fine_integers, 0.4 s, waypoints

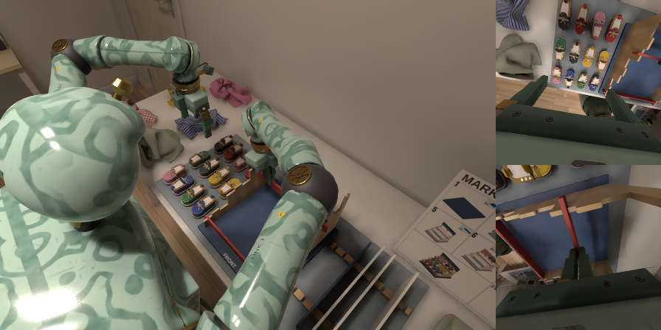R 510 51 160, 1 -24 -97, 100 0 1, 5. L 427 289 279, 0 0 -100, 0 -100 0, 110. Base. Camera 145 -281 799, 42 50 -76, 75 -66 -2
51004,5095,16025,20873,20939,-2427,491,42655,28884,27879,-31384,-19,-57,11000,0,0,0

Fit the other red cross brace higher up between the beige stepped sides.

50989,5114,15211,20961,21027,-2280,0,42653,28867,27881,-31382,-19,-57,11000,-1,5,1
